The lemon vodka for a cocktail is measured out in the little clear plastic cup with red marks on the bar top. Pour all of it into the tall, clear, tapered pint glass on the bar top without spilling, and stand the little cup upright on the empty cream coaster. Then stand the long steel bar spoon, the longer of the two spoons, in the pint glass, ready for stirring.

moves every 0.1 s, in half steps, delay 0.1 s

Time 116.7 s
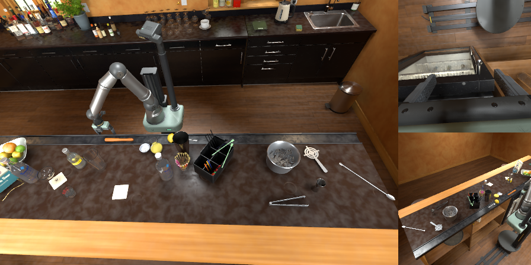C553 R302798479500600500600500497110e362679511

hold
R500494500
R500480500e501482502
R500464500e500464500
R500456500e500456500
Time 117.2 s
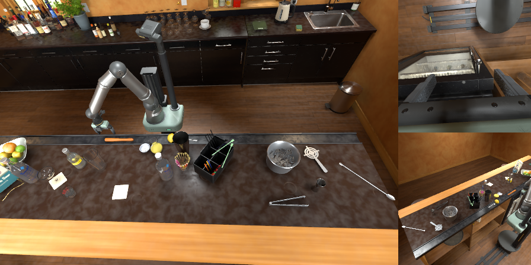C553 R302793479500600500600500497110e363675512

R500456500e501458502
R500462500e499460498
R500476500e495468497
hold
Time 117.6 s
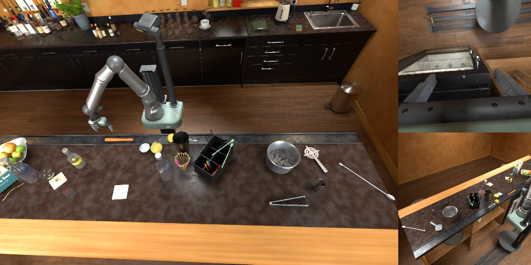C553 R302785479500600500600500497110e362667511

hold
hold
hold
hold
R499482496500498500500
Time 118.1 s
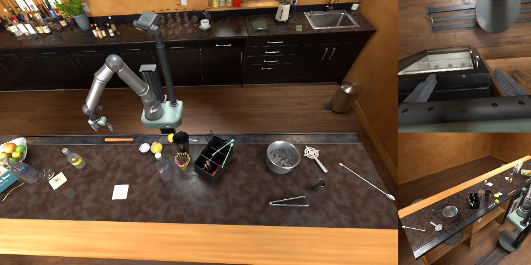C553 R302785479500600500600500497110e362667511

R501462492498496501500
R501444486500492503500
R501428479500488503500
R500414469498484504500
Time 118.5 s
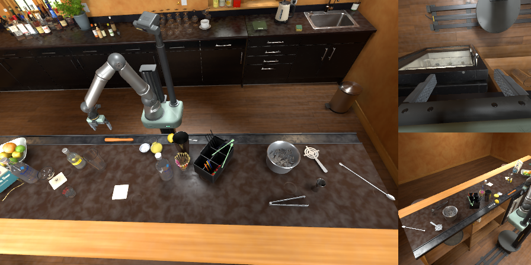C553 R303775476499600500600501501110e368664515

R503402462497480505500
R504400453498476507500
R503404446498472507500
R505408439499470508500
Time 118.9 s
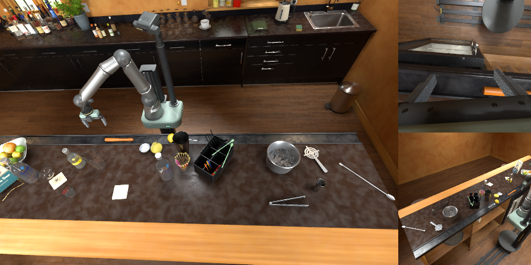C553 R303754467494600497598506518110e375663519

R504412432499466511500
R506418425499462511500
R507426420499462511500
R506432413500458513500
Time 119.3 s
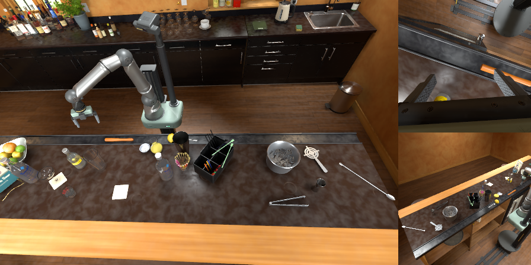C553 R304735452488599494589514543110e376663517

R507440407500456516500
R506450400501454517500
R508456396505452519500
R508466393506450521500
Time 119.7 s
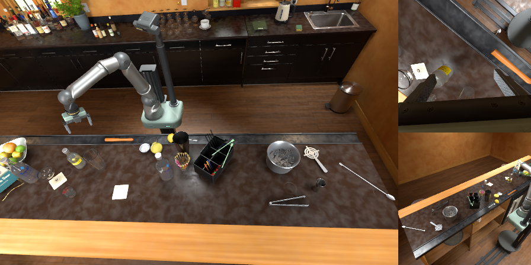C553 R306722431479597489567523571110e371665508

R507476391505450522500
R505486388505448522500
R506496387509448524500
R506506387512450524500
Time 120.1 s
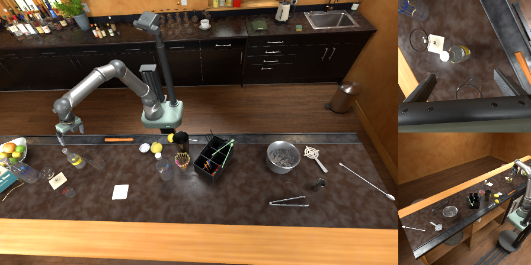C553 R307717406468593484530526592110e366671494

R505516388512452524500
R502528391512452524500
R500538395512454524500
R498548402512458524500
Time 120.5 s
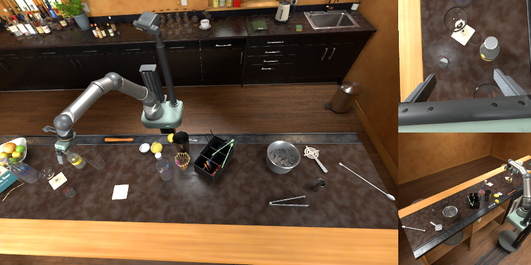C553 R308722382459589479490518598110e362681477

R494560407512460524500
R490572418513464523500
R487582430512472518500
R486584447507482512500
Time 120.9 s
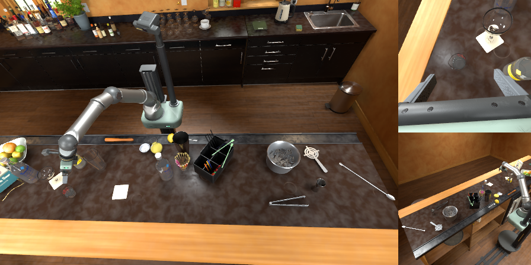C553 R307736362451584475460504592110e361694462

R484580464502492506500
R486560480
R491538492
R496518498
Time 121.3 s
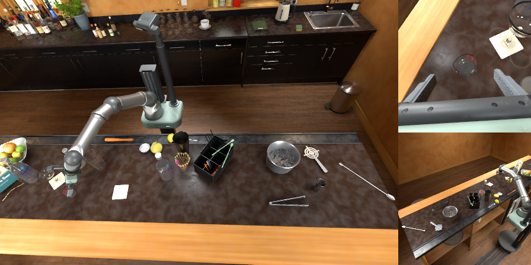C553 R304751355449582474455500589110e359701457

hold
R500500500500498500500
hold
hold
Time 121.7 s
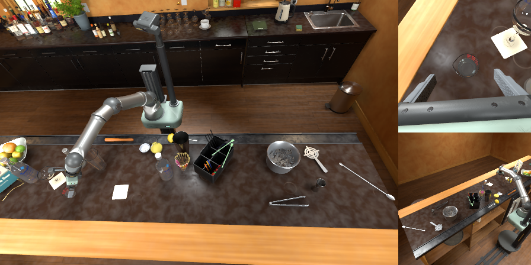C553 R304752355449582474454500589110e359700457

R494506499500498500500
R492516499500494500500
R485530497500486500500
R479540494500480500500
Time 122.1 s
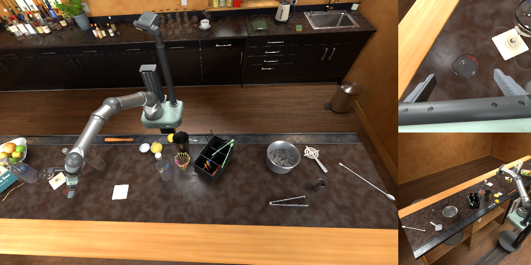C553 R303755355450582472451500587110e357700458

R475552492500478500500
R476556489500478500500
R481546489500482500500
R485534491500490500500
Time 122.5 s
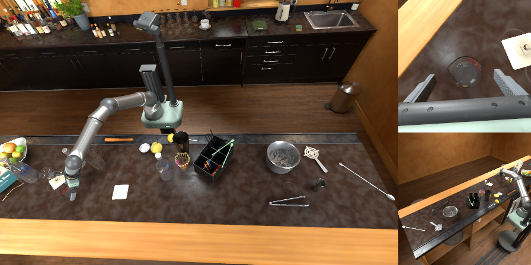C553 R297766353455582465438499578110e351703458

R491524495499494498500
R493518495
R496510498
hold
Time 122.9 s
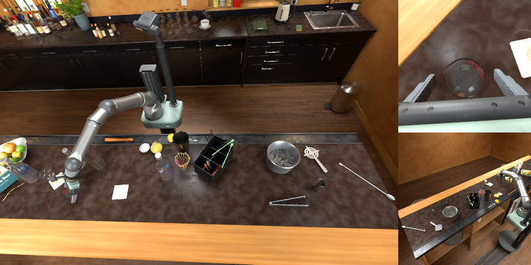C553 R295770352457582463435500576110e349705458

hold
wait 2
R500500500500500500460
R500500500500500500460
R500500500500500500460
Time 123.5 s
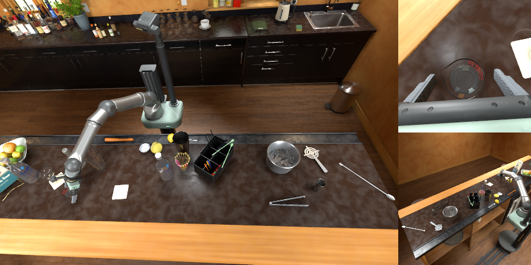C553 R295771352457582463435500576089e349706458

R500500500500500500479
hold
hold
hold
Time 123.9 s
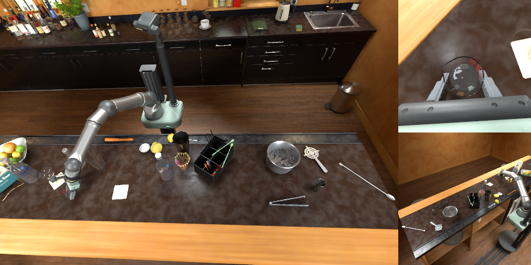C553 R295771352457582463435500576055e349706458

hold
hold
hold
hold
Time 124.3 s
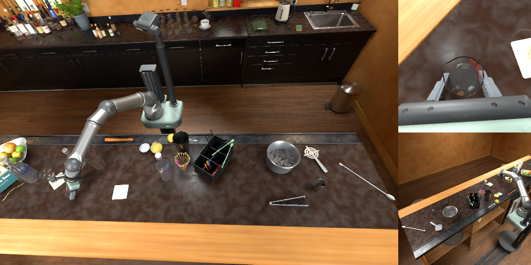C553 R295771352457582463435500576055e349706458

hold
hold
hold
R500492500500500500497
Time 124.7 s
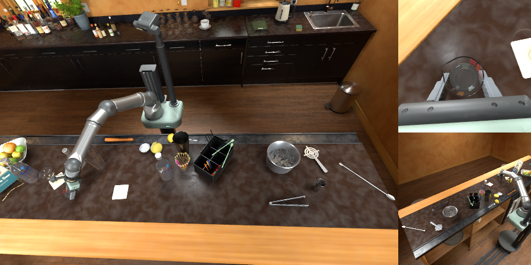C553 R295771352457582463435500576055e349706458

R500480500
R501464502500500500497
R504450505500500500497
R508432509500502500497
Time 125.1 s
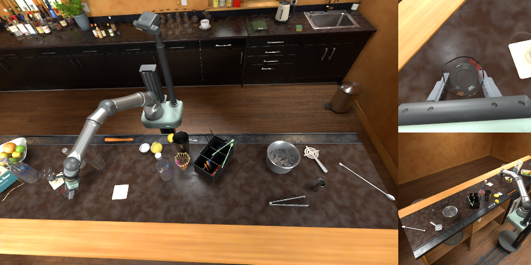C553 R296765352457582463434500576055e350704459

R513420516500506497500
R523414525499512493500
R533414535500518490500
R545422546498524488500
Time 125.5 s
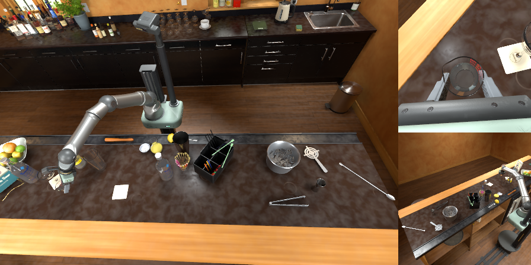C553 R299748356458584465440503580055e354696464

R552432555499528486500
R557444564499528486500
R561456569499528486500
R566470572499528486500
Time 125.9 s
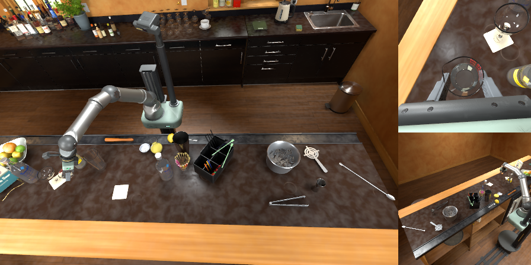C553 R311733369460587472458510590055e361683474

R569480573499526486500
R564488569500522487500
R559494563500518490500
R549502551499512493500
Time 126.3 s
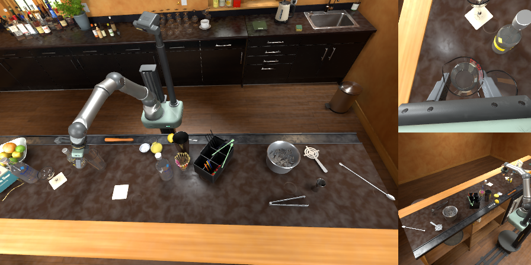C553 R326729384464590477476514596055e369673487

R538504541502508496500
R525502528
R517502517500502497500
hold
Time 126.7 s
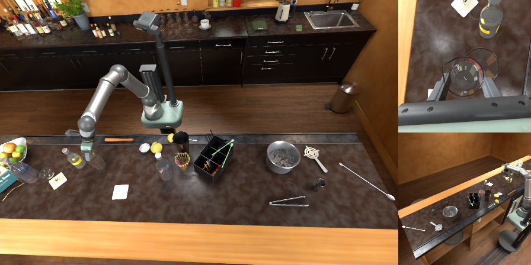C553 R333729392465591480481514597055e372670492

R501500502
hold
hold
hold
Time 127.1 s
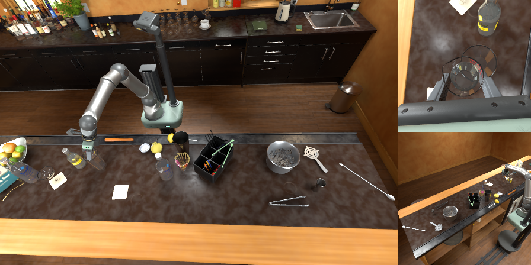C553 R334730393466592479482515597055e373670493

hold
hold
hold
hold
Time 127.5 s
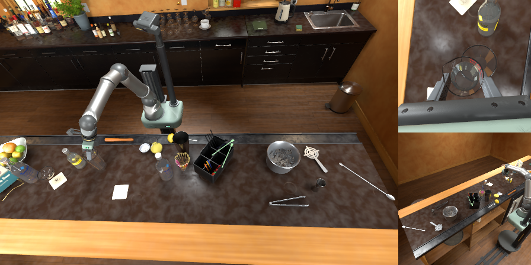C553 R334730393466592479482515597055e373670493

hold
hold
hold
R500498497499500498500
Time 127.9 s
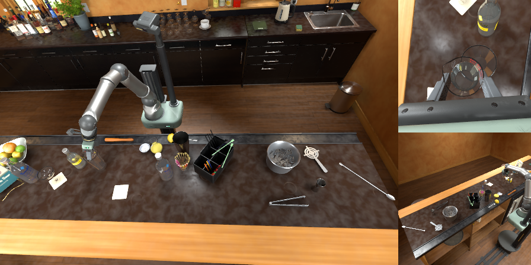C553 R334730393466592479482515597055e373670493

R503498495493512488500
R505500493486524476500
R502502493478536466500
R500500490471544461500
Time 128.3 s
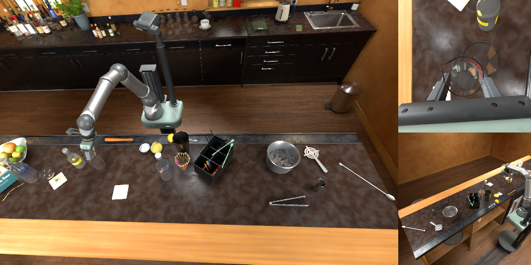C553 R334730392475594476497524597055e371670494

R496500485463548461500
R490500485459550461500
R484500487454550465500
R481500489449552469497
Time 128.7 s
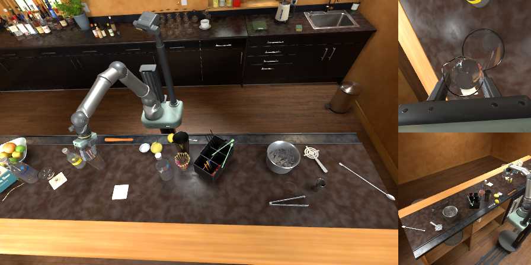C553 R333730388489589456541544580055e371667500

R481498495446550474497
R480494501446550482497
R480494504447548486497
R482494507450544492497
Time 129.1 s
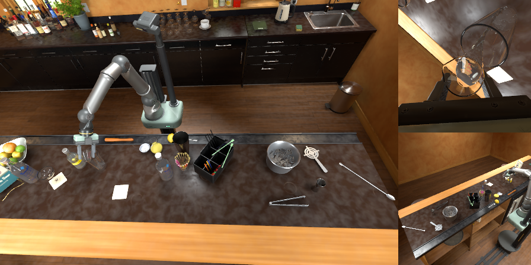C553 R329729387481567429573558535055e376664510

R486496509465534498497
R495496504479520499497
R498498501484514500500
R495498504483514501497
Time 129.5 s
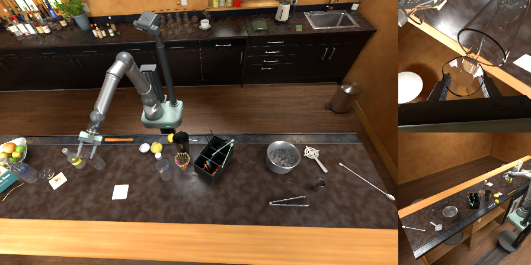C553 R326728389466549420580560503055e380663512

R498498504484512503500
R494498505486514501500
R492496506481518502500
R496498508473524504500
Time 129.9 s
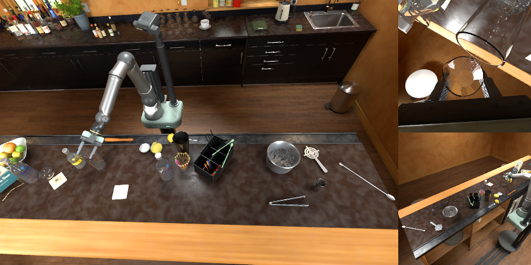C553 R325728390456539419578560487055e382663512

R495498509475522505500
R497498505484516503500
R498498504491508502500
hold
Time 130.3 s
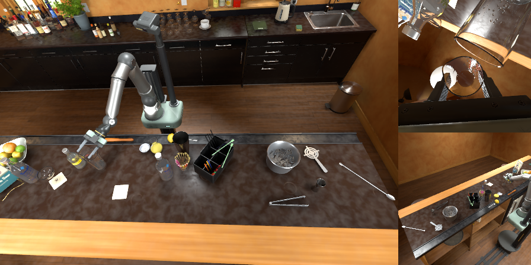C553 R324727391444525421574559466055e382664510

R500500500
hold
hold
hold
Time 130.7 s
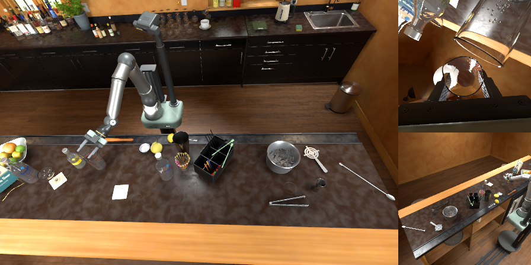C553 R324727391444524421573559466055e382664510

hold
hold
Re491500502
hold
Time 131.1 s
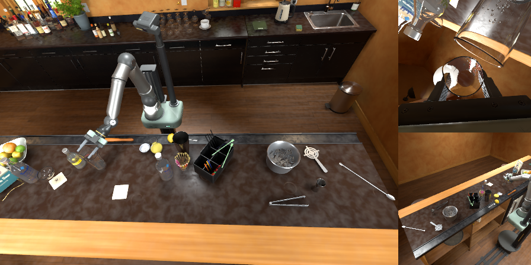C553 R324727391444524421573559466055e382664510

Re490500503
hold
Re487500503
hold
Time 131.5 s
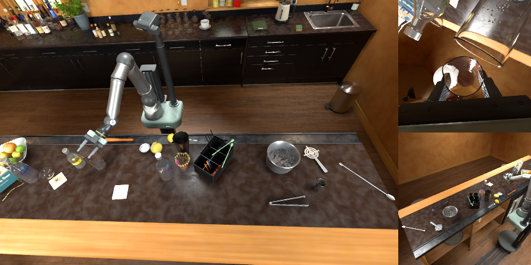C553 R324727391444524421573559466055e379664511

R497500500500502500497e487502503
R502500499e487502503
R498500501500500500500e488500504
R502500499499498498500e489500506
